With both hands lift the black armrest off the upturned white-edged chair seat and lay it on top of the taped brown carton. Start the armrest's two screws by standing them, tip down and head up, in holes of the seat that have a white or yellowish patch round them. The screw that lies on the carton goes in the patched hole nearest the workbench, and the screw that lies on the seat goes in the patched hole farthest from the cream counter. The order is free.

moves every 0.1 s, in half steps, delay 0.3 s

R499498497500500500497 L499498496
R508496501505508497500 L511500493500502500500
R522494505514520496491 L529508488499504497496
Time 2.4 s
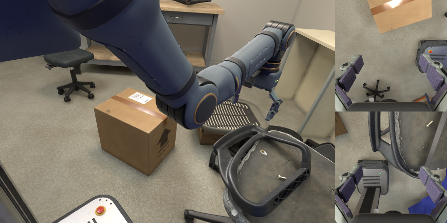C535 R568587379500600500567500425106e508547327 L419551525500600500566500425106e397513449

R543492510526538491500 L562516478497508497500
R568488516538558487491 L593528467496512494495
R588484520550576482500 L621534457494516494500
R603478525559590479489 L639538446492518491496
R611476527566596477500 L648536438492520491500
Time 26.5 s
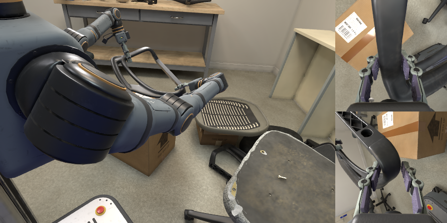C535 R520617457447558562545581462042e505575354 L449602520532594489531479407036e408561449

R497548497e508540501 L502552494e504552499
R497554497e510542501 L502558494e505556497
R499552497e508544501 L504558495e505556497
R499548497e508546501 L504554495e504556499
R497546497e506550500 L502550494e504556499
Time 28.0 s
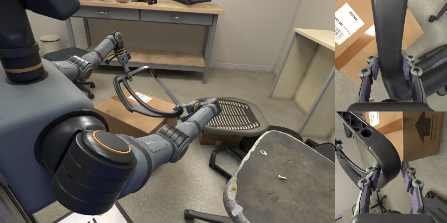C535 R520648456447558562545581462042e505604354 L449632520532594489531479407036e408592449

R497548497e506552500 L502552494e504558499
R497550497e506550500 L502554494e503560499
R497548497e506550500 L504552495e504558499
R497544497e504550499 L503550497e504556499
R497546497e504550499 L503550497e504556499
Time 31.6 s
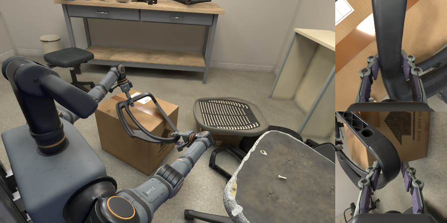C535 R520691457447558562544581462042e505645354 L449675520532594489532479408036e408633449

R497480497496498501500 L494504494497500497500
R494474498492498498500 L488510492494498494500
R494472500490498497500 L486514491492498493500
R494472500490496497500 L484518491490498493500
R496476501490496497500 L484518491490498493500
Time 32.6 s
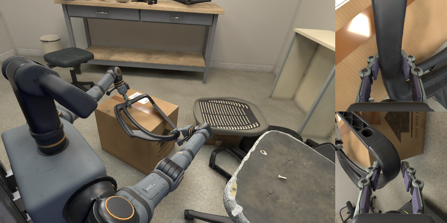C535 R519685457448566554550575457042e506640358 L446680519538591483534469411036e406632450

hold
hold
hold
R499498497 L500500494
R499500497501502504528 L500502494
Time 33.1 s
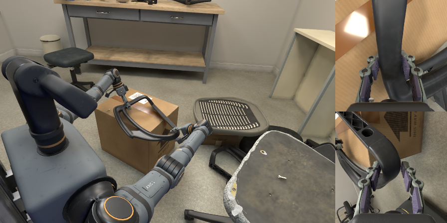C535 R519685458449568552553573457042e506638358 L445682519540590482534467412036e405632450

hold
R499500496
hold
hold
R500498494
R500498494
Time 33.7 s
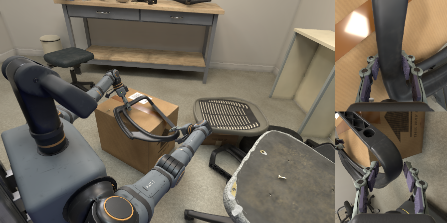C535 R519685458448567553551574457063e506638358 L445683519539590482533468411036e405633449

R507486483
R515470473 L499496497499498502500
R521462467 L496496501499490502500
R519462466 L492496504497482501500
R514474475 L488496511497474501500
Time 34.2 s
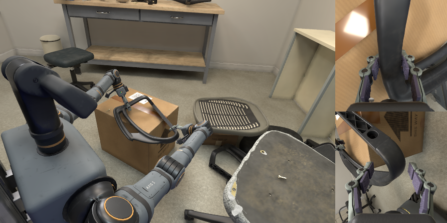C535 R520683456448567553551574456070e506640357 L445683519540590481533467412035e406632450

R507484483 L484496516497468501500
L483494522497462501500
L483496526497460501500
L482496530497458501500
L481496532497458501490
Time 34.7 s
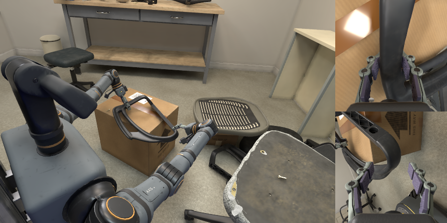C535 R523679452448567553551574456070e505644355 L443683520541590485542466416036e404633449

L478496535499456502490
L473492540499454502490
L469492543499454502490
L469490543500454500490
R501498498 L473492540500454500490
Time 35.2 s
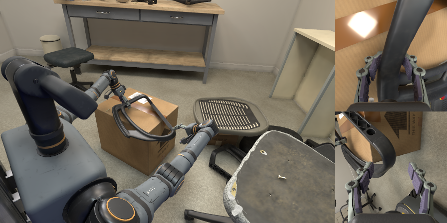C535 R523679452448567553551574456070e506644355 L441684525544590494560466428044e400635449

L473492540497452501490
L475492540497452501490
R499498497 L472492541497452501490
L475492538497454501490
L477492533497458501490
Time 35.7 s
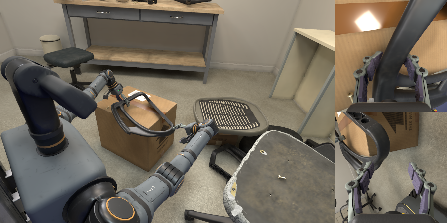C535 R523679452448567553551574456070e506644355 L437684532544590504574466442049e398634449

L482492524497466501490
L486492517
hold
hold
hold
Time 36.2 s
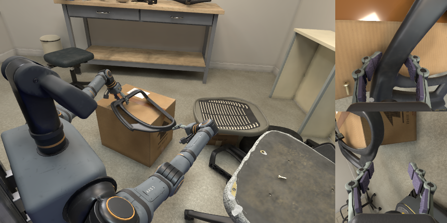C535 R523679452448567553551574456070e505644355 L434684536543590511582467453051e398633449

L495492503498490499500
L498494493498498499500
L500494481498510499500
L499496470497520501500
L497496463497528501500
L493494462497532501490
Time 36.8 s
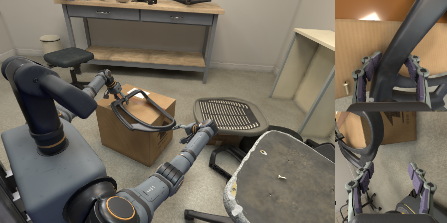C535 R522679452448567553551574456070e505644355 L434684535543590510582466453051e397634449

R501498498 L487494462499532502490
L485496462499532502460
L483496463500534500490
L481496462498532499490
R499498497 L482496465493524496490
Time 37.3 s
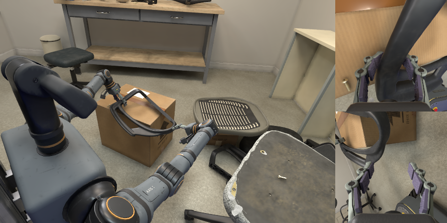C535 R523679452448567553551574456070e505644355 L433684529543590501570467437042e394636448

L482494465488514492490
L485492468482504490490
L488488473480498489490
L492488480483496493500
L495490490489496494500
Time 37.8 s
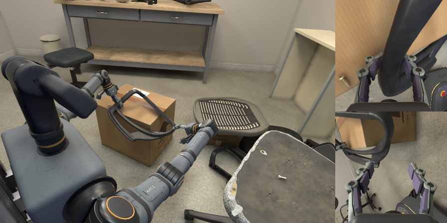C535 R523679452448567553551574456070e505644355 L430684522545589490558463428037e391636448

hold
R499496497 L499492497
hold
L499492497
hold
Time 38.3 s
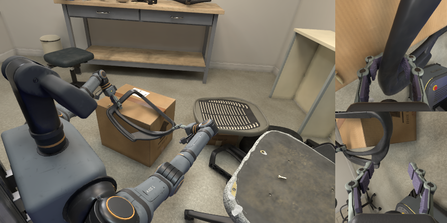C535 R523679452448567553551574456070e505644355 L429684520547587484557457430036e392635448

L498492499
L497490501507492504500
L499486504517488512500
L498484506524484516500
L500484506527484521500
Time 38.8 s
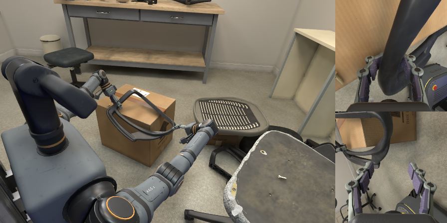C535 R523679452448567553551574456070e505644355 L429683520547587484557456431036e392635448

L500484506529484522500
L502484507528484524500
L501484509528484524500
L503486509527486521500
L503486509525488521500
